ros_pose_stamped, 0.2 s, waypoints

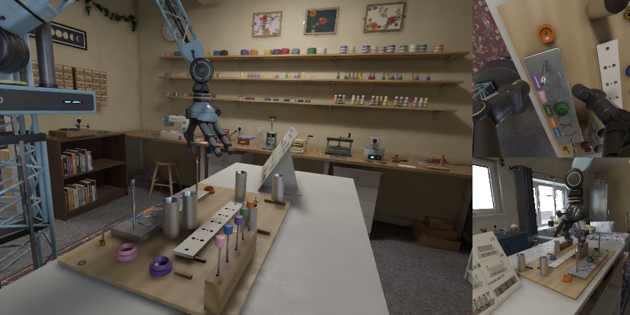R 530 380 195, 0 0 -100, 97 -26 0, 59, tips 0 -42 176, 30 125 157, 0 40 178, -30 125 157. Base. Camera 1043 -390 369, -42 88 -21, 90 44 5
pose: {position: {x: 0.5300, y: 0.3804, z: 0.1952}, orientation: {x: -0.793, y: -0.609, z: -0.003, w: 0.001}}
gripper: {position: 0.0587}
thumb: {thumb_x: 0.0000, thumb_y: -0.0422, thumb_z: 0.1760}
index: {index_x: 0.0303, index_y: 0.1251, index_z: 0.1566}
middle: {middle_x: 0.0000, middle_y: 0.0398, middle_z: 0.1778}
ring: {ring_x: -0.0303, ring_y: 0.1247, ring_z: 0.1570}
base: {forward: 0.0000, left: 0.0000, turn_left: 0.000}

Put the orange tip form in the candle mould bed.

pose: {position: {x: 0.5305, y: 0.4284, z: 0.1922}, orientation: {x: -0.846, y: -0.534, z: -0.002, w: 0.000}}
gripper: {position: 0.0597}
index: {index_x: 0.0303, index_y: 0.1248, index_z: 0.1568}
middle: {middle_x: 0.0000, middle_y: 0.0403, middle_z: 0.1777}
ring: {ring_x: -0.0303, ring_y: 0.1242, ring_z: 0.1571}
base: {forward: 0.0001, left: 0.0000, turn_left: 0.000}
